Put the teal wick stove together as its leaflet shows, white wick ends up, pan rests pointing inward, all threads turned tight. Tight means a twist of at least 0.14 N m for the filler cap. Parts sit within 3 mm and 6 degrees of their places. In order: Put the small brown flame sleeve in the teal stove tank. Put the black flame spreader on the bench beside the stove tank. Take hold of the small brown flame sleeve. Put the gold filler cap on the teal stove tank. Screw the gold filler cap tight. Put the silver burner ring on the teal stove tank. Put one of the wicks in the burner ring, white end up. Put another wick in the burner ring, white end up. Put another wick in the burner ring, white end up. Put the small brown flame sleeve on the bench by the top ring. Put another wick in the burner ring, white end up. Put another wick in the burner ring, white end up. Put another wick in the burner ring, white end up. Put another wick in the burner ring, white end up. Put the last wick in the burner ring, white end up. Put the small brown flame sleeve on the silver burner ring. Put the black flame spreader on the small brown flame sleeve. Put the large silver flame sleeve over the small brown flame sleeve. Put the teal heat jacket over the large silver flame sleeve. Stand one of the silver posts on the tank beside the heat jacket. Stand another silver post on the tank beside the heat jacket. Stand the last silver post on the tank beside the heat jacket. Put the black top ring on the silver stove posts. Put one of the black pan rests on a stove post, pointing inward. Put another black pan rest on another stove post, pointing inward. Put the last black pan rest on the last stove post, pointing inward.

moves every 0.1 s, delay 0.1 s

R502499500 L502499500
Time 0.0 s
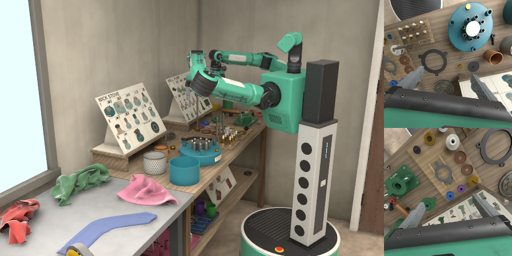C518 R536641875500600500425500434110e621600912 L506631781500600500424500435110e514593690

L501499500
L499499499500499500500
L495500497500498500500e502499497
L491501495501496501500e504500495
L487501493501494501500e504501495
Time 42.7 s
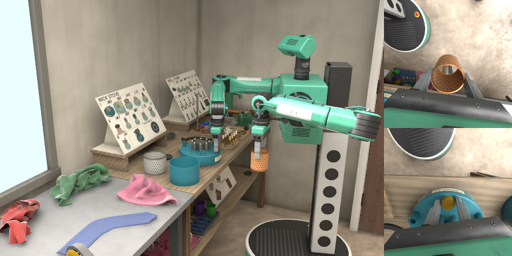C518 R531687734500600500478500402036e542622826 L568654628501600500459500409068e651610590

R501499500500500500464
hold
R501499501
hold
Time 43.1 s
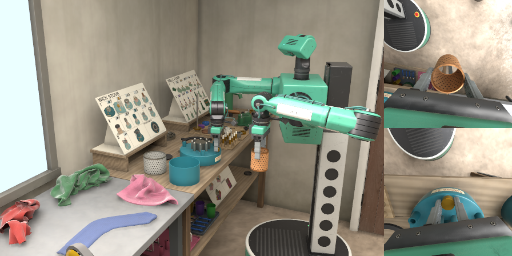C518 R531687734500600500478500402029e542622826 L568654628501600500459500409068e651610590

R501499501500511501500e500496500
R501499501500531501500
R501499501500545500500
R501499501499550500500
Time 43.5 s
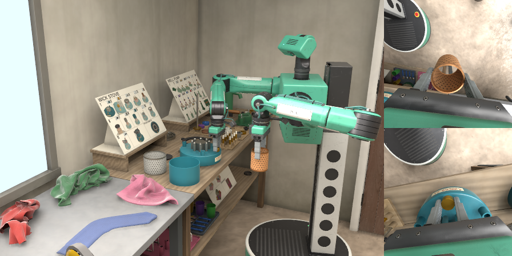C518 R531687734499600500449500414029e542620826 L568654628501600500459500409068e651610590

R501499501499550500500
R501499501500550500500
R501499501500550500500
R501499500500550500500
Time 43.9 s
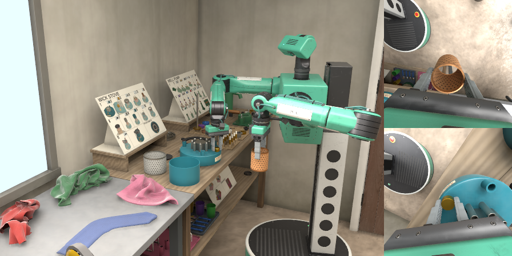C518 R531687734500600500404500472029e542621826 L568654628501600500459500409068e652610590

R501499500500550500500e500496499
R501499500500551500500
R501499500500550500500
R501499501499550500500
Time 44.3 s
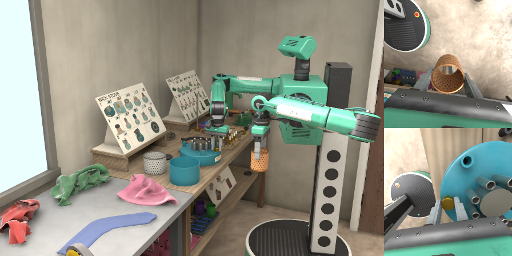C518 R531687734500600500412500547029e542620825 L568654628501600500459500409068e651612590

R501499501499550500500
R501499501500551500500
R501499500500551500500
R501499500500550500500
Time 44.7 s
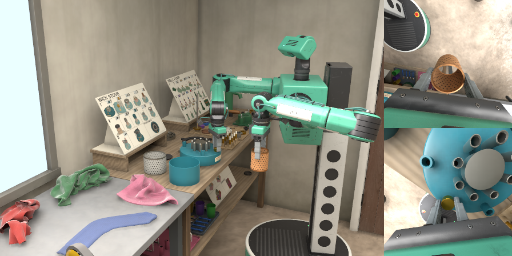C518 R531688734500600500468500595029e542620826 L568654628501600500459500409068e651611590

R501499500500550500500
R501499501499550500500
R501499501499550500500
R501499501500550500500
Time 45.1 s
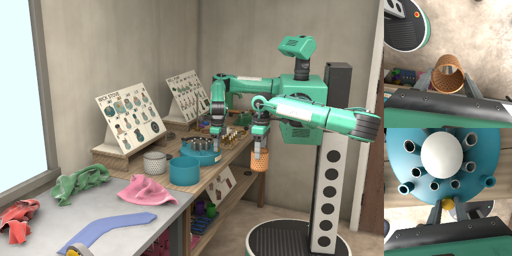C518 R531688734500600500542500591029e542620825 L568654628501600500459500409068e651611590

R501499501500550500500
R501499501500550500500
R501499501500539500500
R501499501500519500500
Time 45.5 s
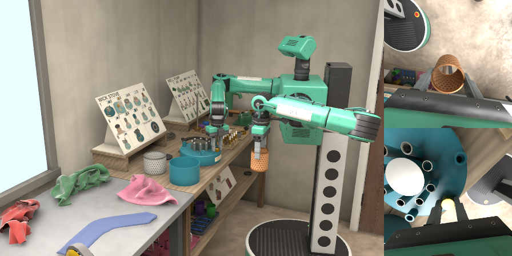C518 R531688734499600500592500539029e542620825 L568654628501600500459500409068e651611590

R501499501500505500500
hold
hold
R501499501500500500510
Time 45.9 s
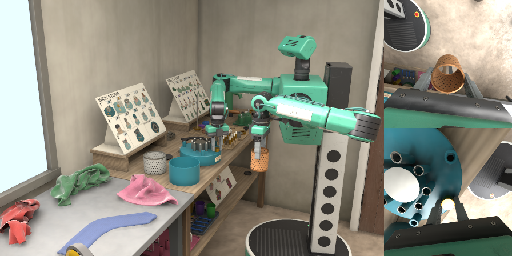C518 R531688734500600500596500530029e542620825 L568654628501600500459500409068e651611590

R501499501500500500507
hold
hold
R501499500500487500500
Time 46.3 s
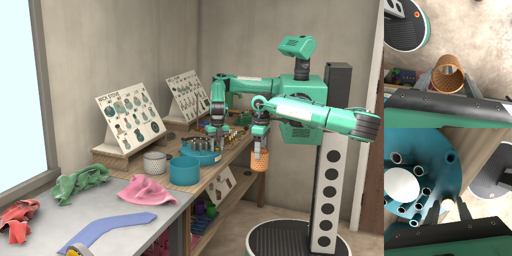C518 R531688734500600500596500529039e542620825 L568654628501600500459500409068e651611590

R501499500500466500500
R501499501500452500500
R501499501500447500500
R501499501500446501500
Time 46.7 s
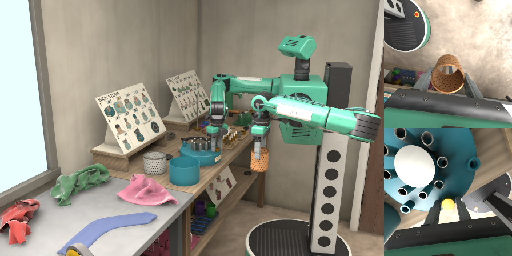C518 R531688734500600500567500574036e542620825 L568654628501600500459500409068e651611590

R501500501499446501500
R501500501500446500500
R501499501500446500500
R501499501500447500500
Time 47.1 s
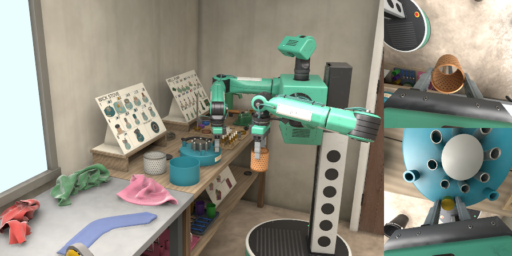C518 R531688734500600500491500600036e542621826 L568654628501600500459500409068e651611590

R501499501500447500500
R501499501500446500500
R501499500500446501500
R501499500500447501500
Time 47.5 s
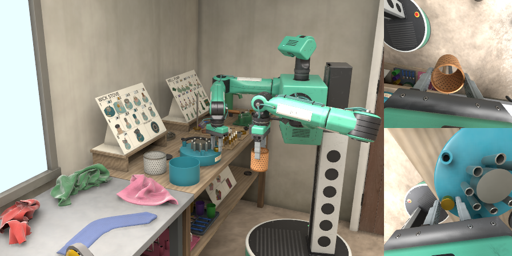C518 R531688734500600500422500562036e542622826 L568654628501600500459500409068e651611590

R501499501500446500500
R501499501500446500500
R501499501500447500500
R501499501500447500500
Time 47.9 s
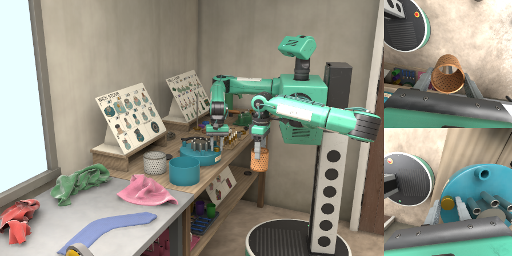C518 R531688734499600500401499486036e542622826 L568654628501600500459500409068e651611590

R501499500500446500500
R501499500500458500500
R501499501500480500500
hold
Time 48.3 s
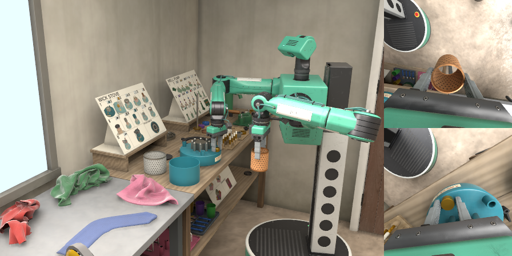C518 R531688734499600500432500427036e542622826 L568654628501600500459500409068e651611590

hold
R501499500500500500464
hold
hold
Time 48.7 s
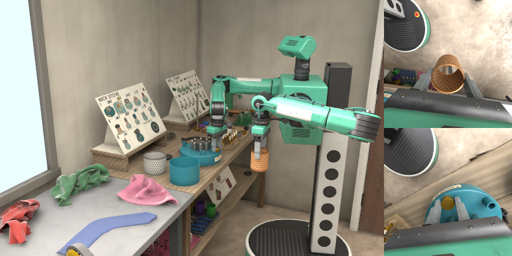C518 R531688734500600500433500426029e542622826 L568654628501600500459500409068e651611590

hold
R501499501499504500500
R501499501499523500500e500497499
R501499501500542500500
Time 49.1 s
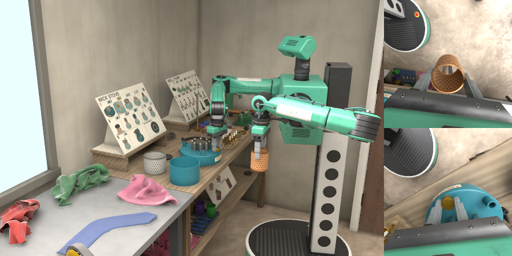C518 R531688734500600500428500431029e542622826 L568654628501600500459500409068e651611590

R501499501500551500500
R501499501500553500500
R501499501500553500500
R501499500500553500500
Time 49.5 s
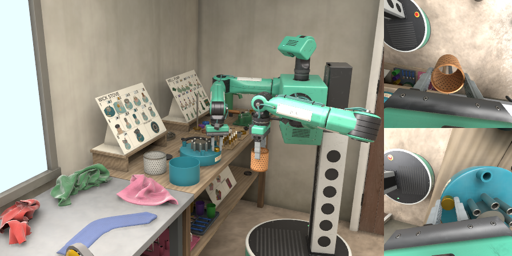C518 R531688734500600500400500500029e542621826 L568654628501600500459500409068e651611590

R501499500500552500500
R501499500500552500500
R501499500500552500500
R501499501500552500500
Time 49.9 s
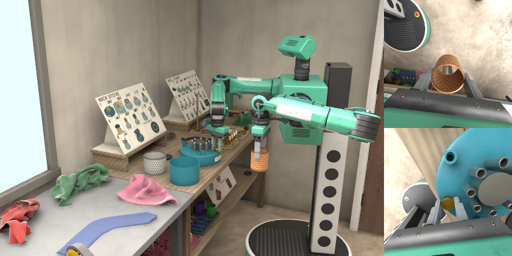C518 R531688734499600500430500572029e542621826 L568654628501600500459500409068e651611590

R501499501499553500500
R501499501499553500500e500497499
R501499501500553500500
R501499500500553500500
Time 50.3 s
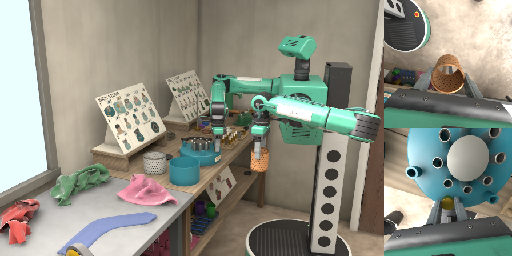C518 R531688734499600500502500600029e542621826 L568654628501600500459500409068e651612590

R501499501499553500500
R501499501499553500500
R501499501500553500500
R501499501500550500500
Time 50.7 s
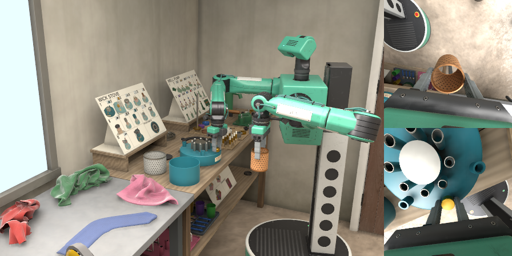C518 R531688734499600500573501569030e542621826 L568654628501600500459500409068e651612590

R501499501500531500500
R501499501500512500500
hold
hold
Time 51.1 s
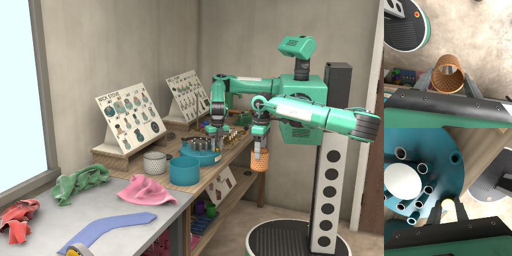C518 R531688734499600500593501537029e542621825 L568654628501600500459500409068e651612590

R501499500500501500510
hold
hold
hold
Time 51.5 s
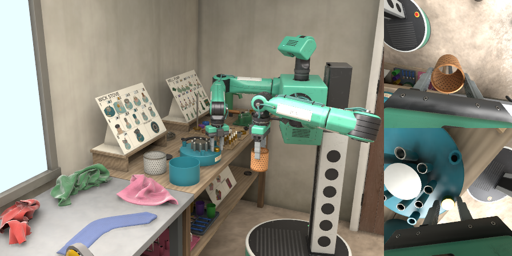C518 R531688734500600500593500536039e542621825 L568654628501600500459500409068e651612590

R501497501
R501485503500499500500
R500472506500498500504
R498466515500496501500
R494468526501493502504
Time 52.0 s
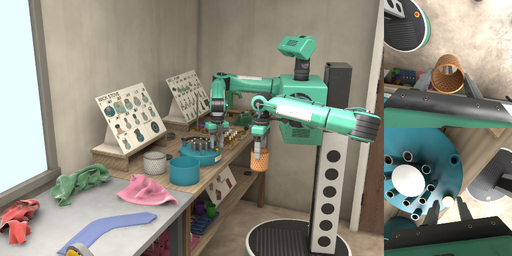C518 R531682735500600500593500538043e542617827 L568654628501600500459500409068e651612590

R488473536501491502500
R483480544502489502504
R478487547502489502500
R475492546502490502503
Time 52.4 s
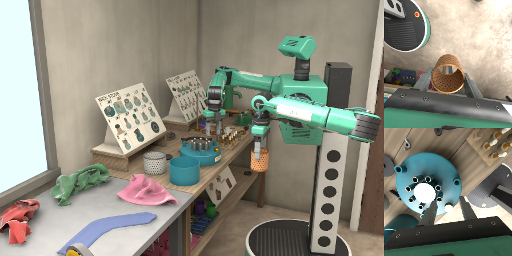C518 R526670749496600502587502550051e546611839 L568654628501600500459500409068e651612590

R472496545502491502500
R471499544502492502503e512497524
R470502544502492502500e512500523
R469503543502492502500
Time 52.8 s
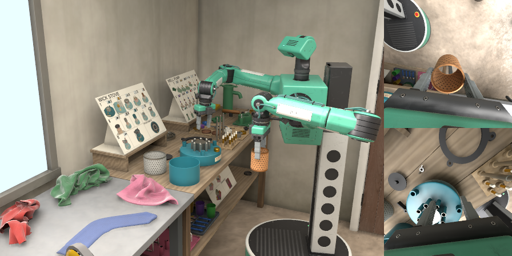C518 R513668769493600503579503561057e552610853 L568654628501600500459500409068e651611590

R468505542502493502500
R467506542502494502505
R467508541502494501500
R467510540502494501500
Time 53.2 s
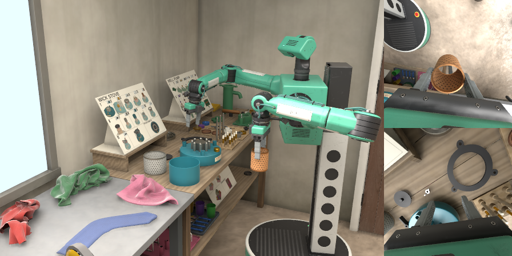C518 R499671787491599505571503570062e556612861 L568654628501600500459500409068e651612590

R467511539502494502500
R467512539502494502504
R466513538502495502500
R466515537501495502500
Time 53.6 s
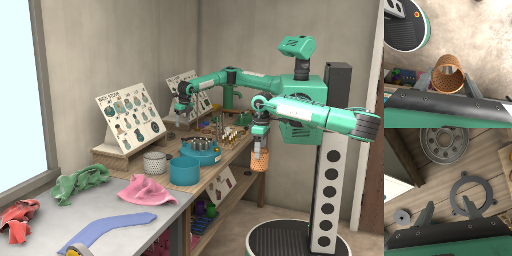C518 R483676804489599507564502576066e557616864 L568654628501600500459500409068e651612590

R467518536501495501500
R467520535502495501503
R468523533502495502500
R470526531501496502500
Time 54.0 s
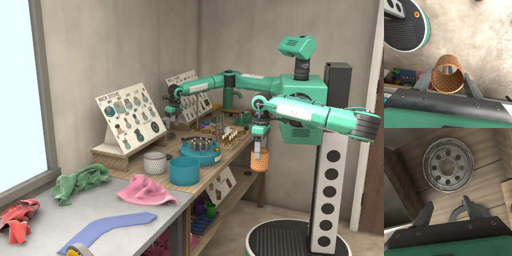C518 R468683820488599508558501581069e555621861 L568654629501600500459500409068e652612590

R475526526501497501500
R480524520501498501500
R489514511
hold
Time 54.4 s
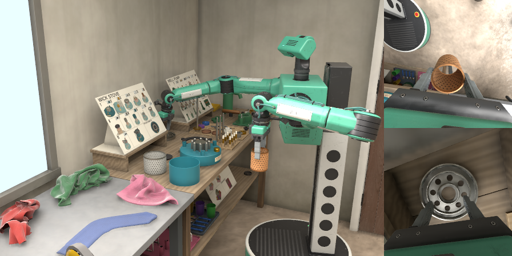C518 R456695831486599509554500584069e552629855 L568654629501600500459500409068e652612590

hold
R501499499
R500501500
R500510500
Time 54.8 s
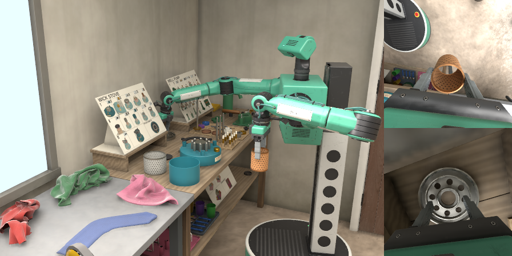C518 R455696832485599509554500584069e552629854 L568654628501600500459500409068e652612590

R501518500
R501514501
hold
hold
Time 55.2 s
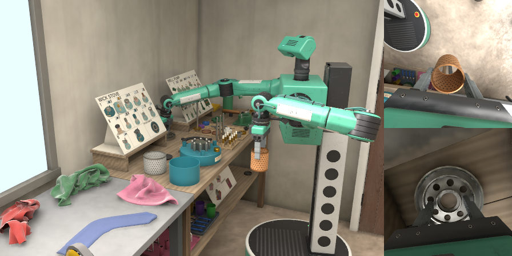C518 R455701832486599509554500584069e551632853 L568654628501600500459500409068e652612590

R501499500500500501460
R501499500500499501460
R502499501500500500460
R501499501500500500490
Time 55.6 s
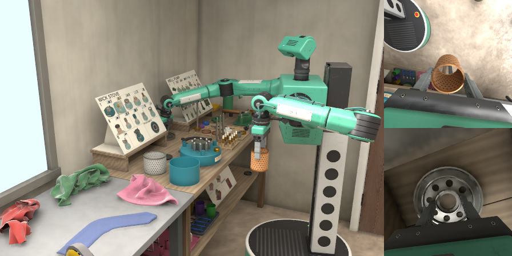C518 R455701832485598509554501584060e551632853 L568654628501600500459500409068e652611590

R501499501500500500490
R501499501500500500490
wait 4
R505483499
R509467496
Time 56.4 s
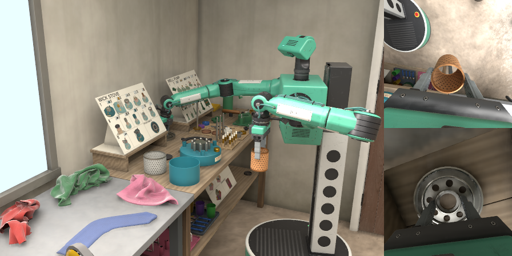C518 R455701832485598509554500584060e551632853 L568654628501600500459500409068e652612590

R518457490e507473516
R527457484
R534461479
R537468475
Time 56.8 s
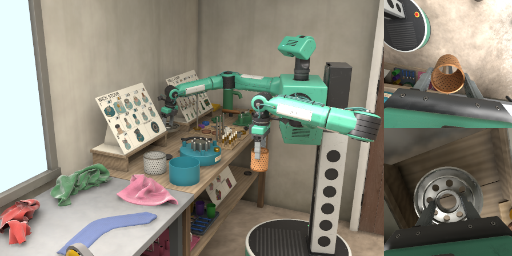C518 R464684827484598509554500584060e555622861 L568654628501600500459500409068e652612590

R539474471
R540478467
R539482464
R537485462
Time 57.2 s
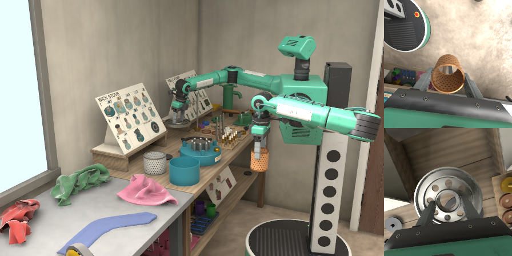C518 R481673814484598510554500584060e560615868 L568654628501600500459500409068e652612590

R535487459
R533490456
R530492454
R527494452e486493478
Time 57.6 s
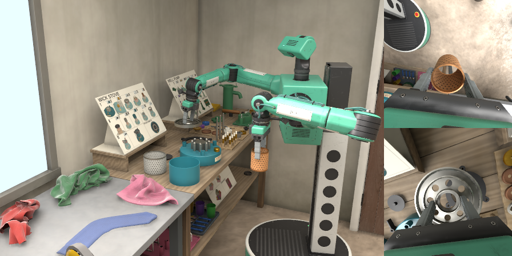C518 R495669796485598510554500584059e560611866 L568654628501600500459500409068e651612590

R524497450e483494472
R522499449e482497469
R519501449e482498466
R516503448
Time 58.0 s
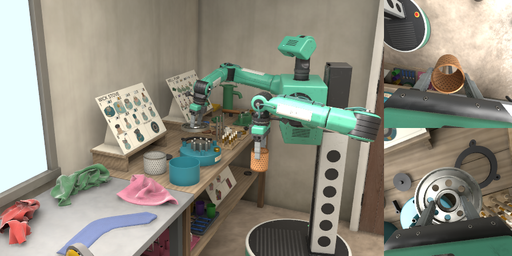C518 R505668774485598510554500584059e553609855 L568654628501600500459500409068e651611590

R512505448
R509508449
R507511455
R505511464
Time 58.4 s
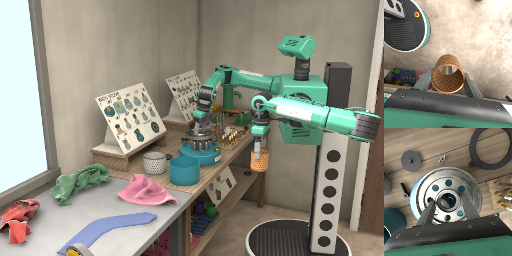C518 R510672751485598510554500584059e545610837 L568654628501600500459500409068e651611590

R503506480
hold
hold
hold
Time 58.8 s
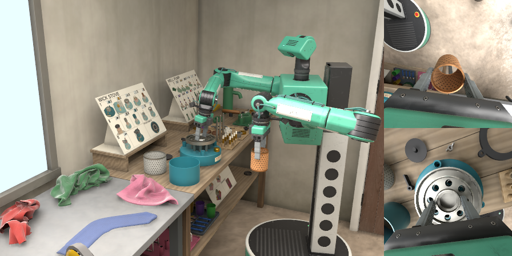C518 R511675743485598510554500584059e543612828 L568654628501600500459500409068e651611590

R501499500500503501500
R501499500501505502500
R501502501501503502500
R502504501
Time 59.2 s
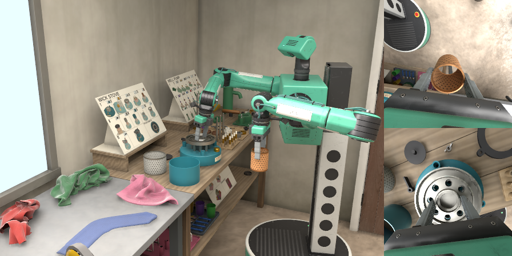C518 R511675743484598511557500582059e543611827 L568654628501600500459500409068e651611590

R502503501
hold
R501499501
hold
R501499501500500500510
